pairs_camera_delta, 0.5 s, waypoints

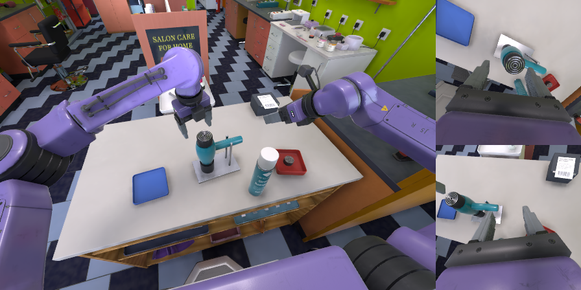R 188 -98 533, -40 3 92, 82 -44 37, 59. L -70 -58 533, 2 53 85, 83 -49 29, 77. Base. Head -12 50. Camera 650, 0 -64 -77

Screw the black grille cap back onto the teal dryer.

R: position x=-1 y=+0 z=-1 rotation rx=+0.0 ry=+0.1 rz=+0.0 | L: position x=-61 y=+14 z=-48 rotation rx=+19.5 ry=+3.5 rz=-3.0 | base forward=+0 left=+0 turn_left=+0.0 | head pan=+0.1 tilt=-0.1
